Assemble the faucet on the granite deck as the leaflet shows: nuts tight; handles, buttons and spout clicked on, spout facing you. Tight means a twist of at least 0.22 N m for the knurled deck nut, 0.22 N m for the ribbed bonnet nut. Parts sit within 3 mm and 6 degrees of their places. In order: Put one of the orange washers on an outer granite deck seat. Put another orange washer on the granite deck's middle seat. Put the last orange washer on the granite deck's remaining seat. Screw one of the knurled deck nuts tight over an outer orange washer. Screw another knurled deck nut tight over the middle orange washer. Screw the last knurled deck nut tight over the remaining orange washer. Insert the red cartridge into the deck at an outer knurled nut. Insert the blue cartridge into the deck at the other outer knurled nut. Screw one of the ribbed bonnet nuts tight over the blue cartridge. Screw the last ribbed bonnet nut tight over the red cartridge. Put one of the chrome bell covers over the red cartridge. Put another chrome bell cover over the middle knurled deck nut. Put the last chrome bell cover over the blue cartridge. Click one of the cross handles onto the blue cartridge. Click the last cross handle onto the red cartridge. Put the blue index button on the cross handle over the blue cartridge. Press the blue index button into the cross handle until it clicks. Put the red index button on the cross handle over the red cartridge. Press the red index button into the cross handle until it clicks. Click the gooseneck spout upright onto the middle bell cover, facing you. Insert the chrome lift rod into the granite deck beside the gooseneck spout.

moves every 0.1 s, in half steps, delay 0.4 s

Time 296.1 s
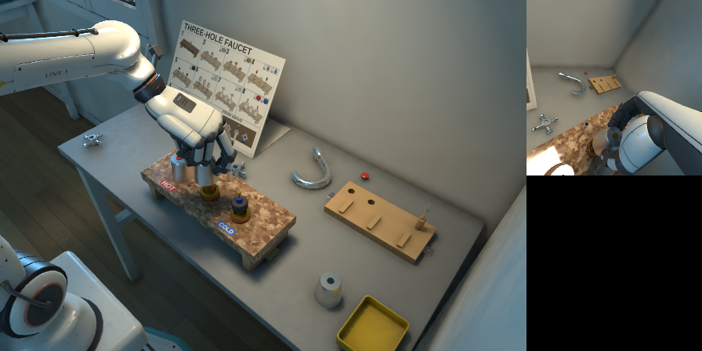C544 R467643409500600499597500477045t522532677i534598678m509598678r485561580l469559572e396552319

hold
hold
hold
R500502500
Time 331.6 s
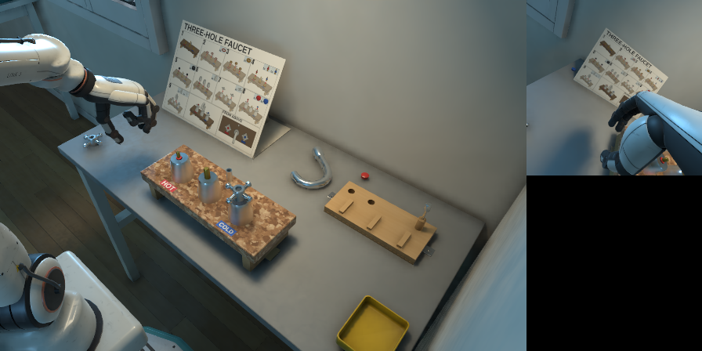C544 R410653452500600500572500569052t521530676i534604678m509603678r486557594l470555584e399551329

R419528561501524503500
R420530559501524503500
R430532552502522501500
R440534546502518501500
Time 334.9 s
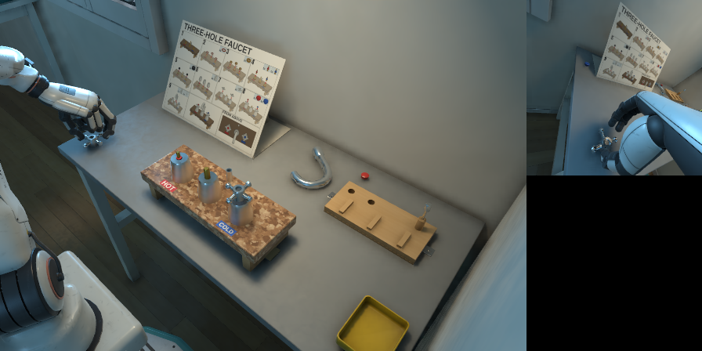C544 R368679483500600500597500526052t521530676i534604678m509603678r486557594l470555584e376574382

R501510498
R501510498
R501506498
hold
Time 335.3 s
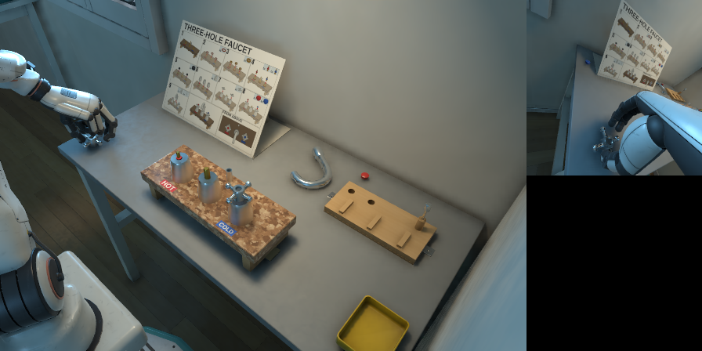C544 R368682483500600500597500526052t521530676i534604678m509603678r486557594l470555584e375574383

hold
hold
Rt500504500i500495500m500496500
hold
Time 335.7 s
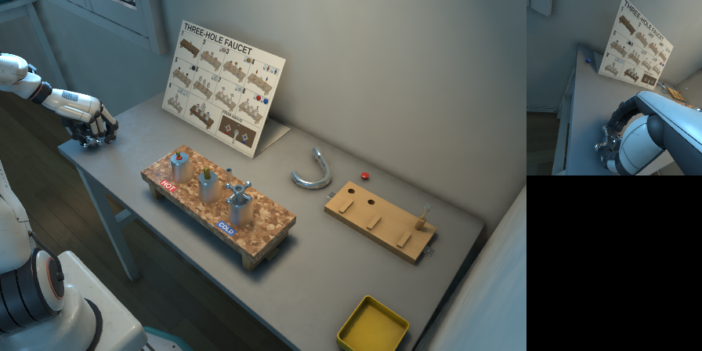C544 R368684483500600500597500526052t521530676i534604678m509603678r486557594l470555584e375575384

Rt500504500i500495500m500496500
Rt500503500i500495500m500496500
Rt500503500i500495500m500496500
Rt500503500i500495500m500496500
Rt500498500i500495500m500495500
Ri500495500m500501500
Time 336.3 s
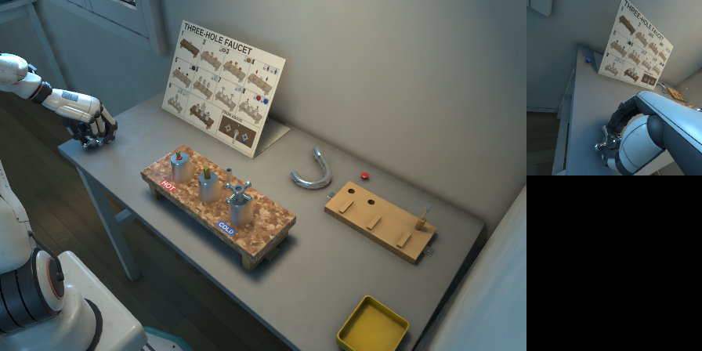C544 R368684483500600500597500526043t521534676i534598678m509599678r486557594l470555584e375575384

Rt500501500i500499500m499500500
Rt500508499i499499499m500498499r500500498l500500499
Rt501513498i499497498m500494498r500500496l501500496
Rt500507499i500498499m500496499r500500496
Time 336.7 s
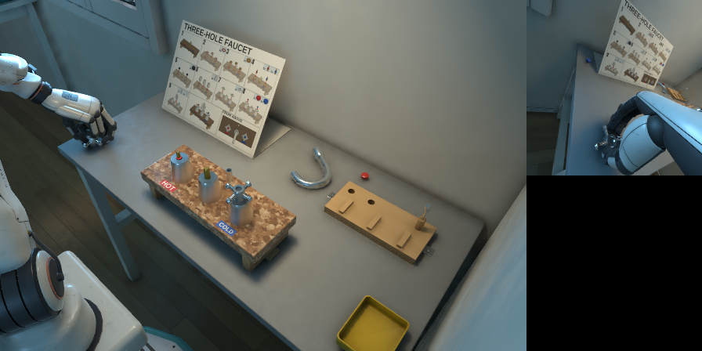C544 R368684483500600500597500526037t521535676i534592678m509595678r486557594l470555584e375575384

Rt500506499i500498500r500500496l501501496
Rt500508499i500497500m500495499r500500496l501501496
Rt500509498r500500496
Rt500510498i500495499m500493498r500501496l500501497
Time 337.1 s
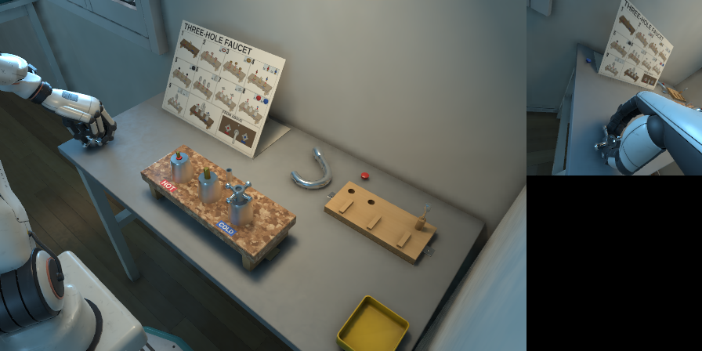C544 R368684483500600500597500526035t522537676i533590677m509595678r486557592l470555583e375575384

Rt500511498m499493498r500501496l500501497
R501488498t500510498r499501496l500501497
R501470498500502500500
R508458493t500512498r499502498l500501498
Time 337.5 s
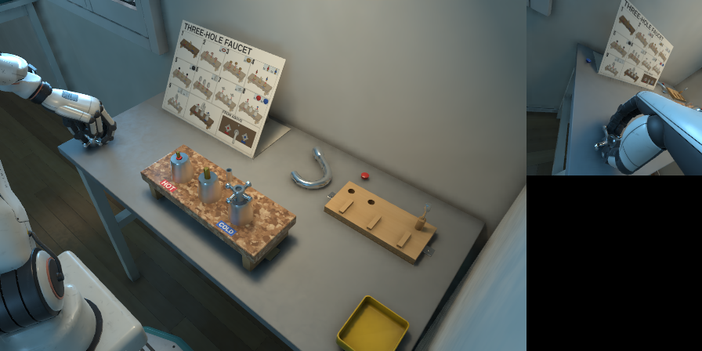C544 R368684483500600500597500526034t522537677i533590678m509595678r486557587l471556578e375575384

R519460485t500511498r500502498l500501498
R541462471500502500500t500512498i499495499m500493498l500501499
R560456458500504500500t501514497m500492498r500502498
R575452447500506500500t501516496i499494498m499492497
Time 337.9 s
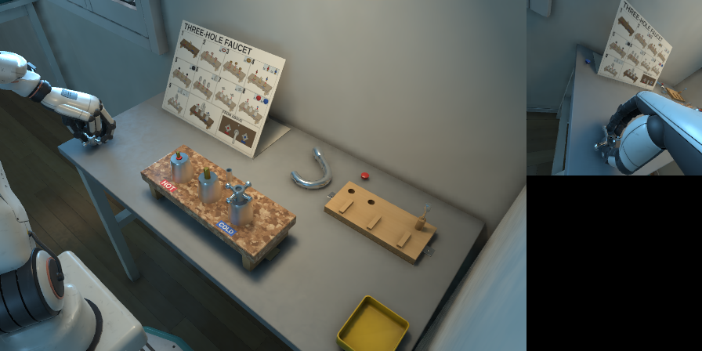C544 R368681483500600500597500526034t522537677i534589678m509594678r486558582l470558574e375574383

R579452443500506500500
R580454441498506499500
R580456441m500491497
R580456441498504499500
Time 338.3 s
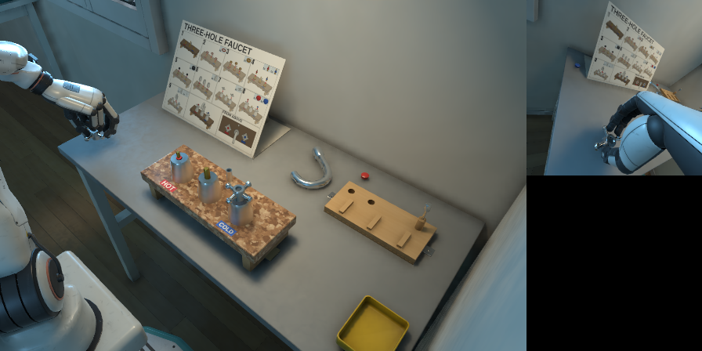C544 R376673477500600500597500524033t522537677i533589678m509594678r486560580l469559572e381567376

R582456442498506499500
R583456440498506499500
R580456441499506497500
R580456441499506497500
